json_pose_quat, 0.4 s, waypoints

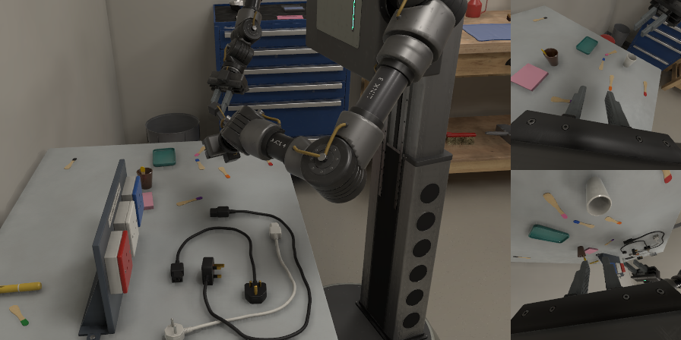R 340 -349 151, 55 57 -61, -72 69 0, 24. L 422 -79 139, 8 -80 -60, -99 -11 2, 36. Base. Camera 760 1165 753, -30 -84 -46, -94 34 -2
{"right": {"position": [0.340, -0.349, 0.151], "rotation": [0.406, -0.352, 0.825, 0.174], "gripper": 0.024}, "left": {"position": [0.422, -0.079, 0.139], "rotation": [0.306, 0.669, -0.591, 0.329], "gripper": 0.036}, "base": [0.000, 0.000, 0.000]}

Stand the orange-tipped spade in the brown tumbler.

{"right": {"position": [0.339, -0.349, 0.151]}, "left": {"position": [0.366, -0.183, 0.048], "rotation": [0.285, 0.656, -0.635, 0.294]}}
